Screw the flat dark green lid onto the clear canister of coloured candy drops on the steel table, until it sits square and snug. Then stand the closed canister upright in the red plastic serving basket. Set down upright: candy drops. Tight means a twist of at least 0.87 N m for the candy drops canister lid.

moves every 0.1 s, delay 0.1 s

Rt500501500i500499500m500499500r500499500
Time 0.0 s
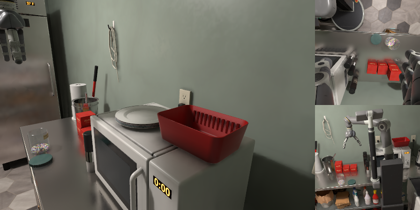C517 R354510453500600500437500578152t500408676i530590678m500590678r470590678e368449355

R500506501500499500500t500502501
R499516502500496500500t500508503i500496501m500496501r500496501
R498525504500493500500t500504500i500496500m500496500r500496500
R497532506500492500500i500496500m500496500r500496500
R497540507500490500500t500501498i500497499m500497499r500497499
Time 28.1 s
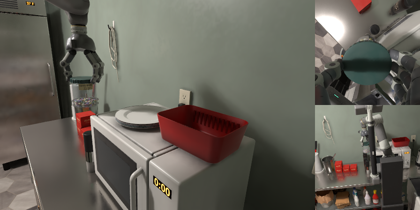C517 R422528455500600500600500495099t500437676i530552678m500559678r470551678e369439374

R539475479499509500500e505501503
R540477478500509499500e506501504
R541479476500510499500e508502505
R541481475499510500500
R541483474499509500500
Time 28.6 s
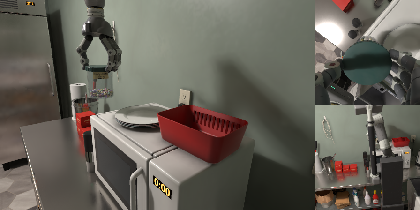C517 R444515443500600500597500477099t500437676i530552678m500559678r470551678e373440375

R541487474500509500500
R542489473500510500500
R542491471500510499500
R542494471500509499500
R541496471500509500500
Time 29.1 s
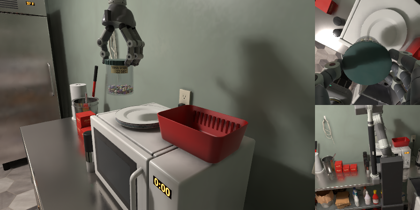C517 R468508428500600500591500459099t500437676i530552678m500559678r470551678e381443381

R541498470500509500500
R541500470500509499500
R541502469500509499500e527513512
R540502469500509499500
R541502470499509499500
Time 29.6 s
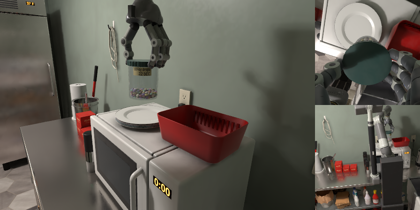C517 R491508411499600500583501444099t500437676i530552678m500559678r470551678e395449388

R541502469500509499500
R540503469500508499500
R538502470500508499500
R536502473500508499500
R531502477500507500500
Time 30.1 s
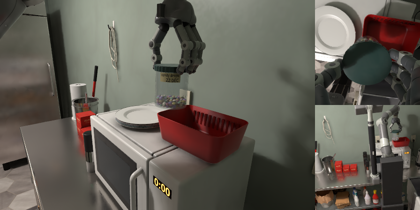C517 R513510394500600500572500431099t500437676i530552678m500559678r470551678e416458388

R526501480500506500500
R519500485500504499500
R512499490501503499500
R505499496
hold
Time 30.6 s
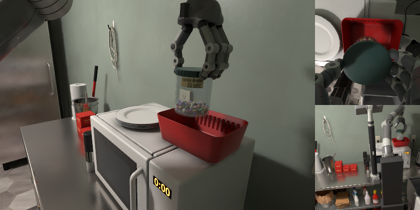C517 R526511384499600500565501424099t500437676i530552678m500559678r470551678e431467382

hold
R499498500
hold
hold
hold
R499498499
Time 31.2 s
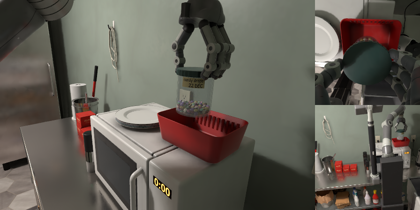C517 R527511384500600500565500424099t500437676i530552678m500559678r470551678e431467382

hold
hold
hold
R505503502
R511508503
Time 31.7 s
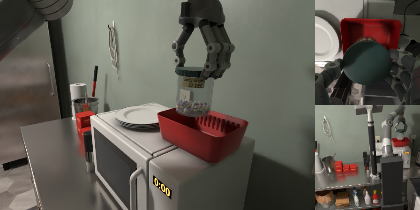C517 R527511384500600500565500424099t500437676i530552678m500559678r470551678e431467382

R514515504
R514520504
R509525503
R504529502
R501529501e495503514
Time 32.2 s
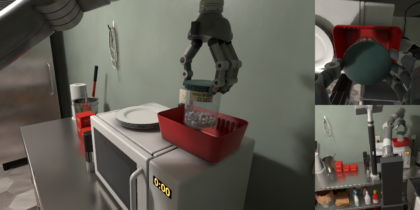C517 R533522386499600500565501424099t500437676i530552678m500559678r470551678e437473382

R500526500e494502513
R499521500e495501509
R499517500e497502506
R499511500e498501504
R500507500e498500502
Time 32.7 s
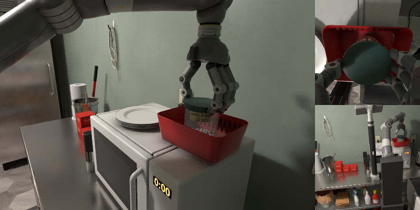C517 R533536386500600500565501424099t500437676i530552678m500559678r470551678e435474388

hold
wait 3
Rt500521500i500489499m500489500r500489499
R500501499t500507500i500496500m500496500r500496500
Rt500499500i500501500m500501500r500501500
R500501500500500500500t500498500i500502500m500502500r500502500
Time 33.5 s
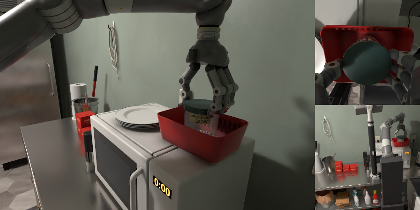C517 R533536386500600500565500424101t500436675i530552678m500560678r470551678e435474389

Rt500498500i500504500m500504500r500504500
Rt500497500i500505500m500504500r500505500
Rt500491500i500514500m500510500r500515500
Rm500506500
Rt500497500m500502500
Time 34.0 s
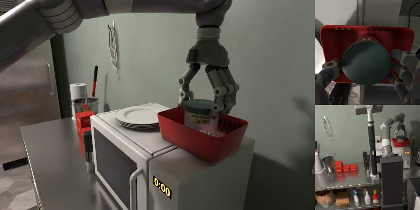C517 R533537386500600500565500424115t500429676i530563678m500568678r470562679e435474389

Rt500502500m500499500
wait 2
R500498499
R500492499
R499484500
R497477500
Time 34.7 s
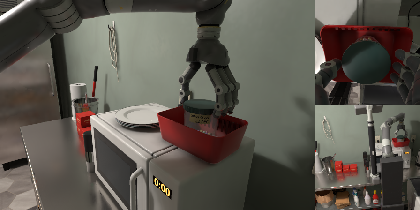C517 R533535386500600500565500424115t500430676i530568678m500568678r470568678e435474388

R494472498t500496500i500504500m500504500r500504500
R484469496t500494500i500507500m500506500r500507500
R474469494
R466472492t500496500
R464476491
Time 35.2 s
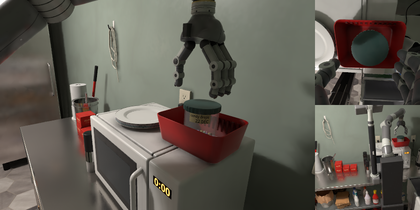C517 R527520384501600500565500424125t500425676i530574678m500573678r470574678e428466386

R467481492
R472484493
R478488495
R484491496
R492496498
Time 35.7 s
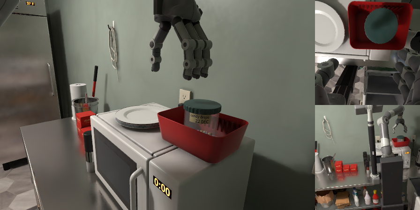C517 R510510380501600500565500424127t500423676i530574678m500574678r470574678e412453384

hold
R500500500
hold
hold
R500500500
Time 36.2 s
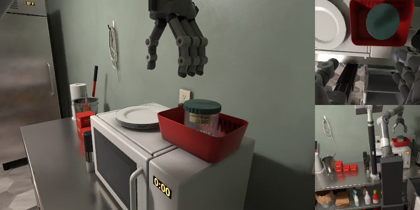C517 R508508380500600500565500424127t500423676i530574678m500574678r470574678e410452383

hold
R501500501
R500500501
hold
hold
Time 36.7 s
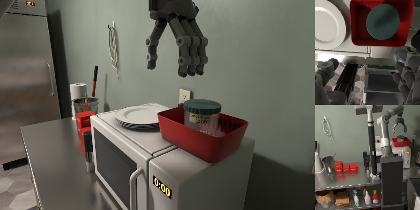C517 R508508380500600500565500424127t500423676i530574678m500574678r470574678e410452383

hold
hold
hold
hold
hold
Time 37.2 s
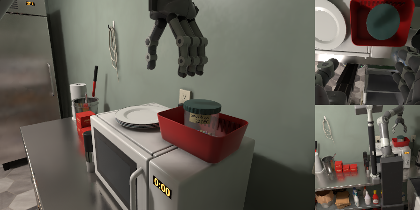C517 R508508380500600500565500424127t500423676i530574678m500574678r470574678e410452383

hold
hold
hold
hold
hold
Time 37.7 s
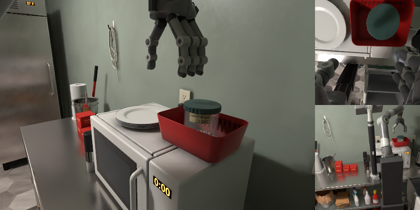C517 R508508380500600500565500424127t500423676i530574678m500574678r470574678e410452383

done
